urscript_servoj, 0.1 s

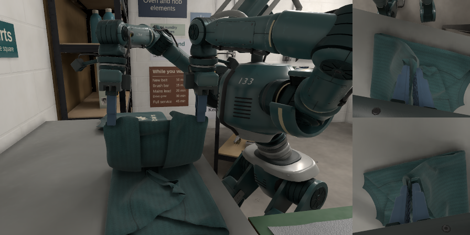R joints 126 -2 -118 60 -45 80 66, 522 43 1000, 9 9 -99, -25 -96 -11, 6. L joints 125 43 -91 122 -53 88 66, 305 106 1003, -4 -13 -99, 26 96 -14, 8. Torso joints 259. Base. Camera 618 638 1153, -40 -88 -24, -91 42 0
servoj([2.2023, -0.0342, -2.0667, 1.0490, -0.7908, 1.3917, 1.1552]) # right
rq_move(241) # right
servoj([2.1744, 0.7422, -1.5888, 2.1302, -0.9238, 1.5407, 1.1435]) # left
rq_move(237) # left
set_torso([0.259])
set_base([0.000, 0.000, 0.0000])

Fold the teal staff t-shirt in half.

servoj([2.1462, -0.1016, -2.0718, 1.0027, -0.8110, 1.3214, 1.1878]) # right
rq_move(246) # right
servoj([2.1103, 0.8749, -1.6150, 2.1866, -0.9879, 1.5273, 1.0623]) # left
rq_move(241) # left
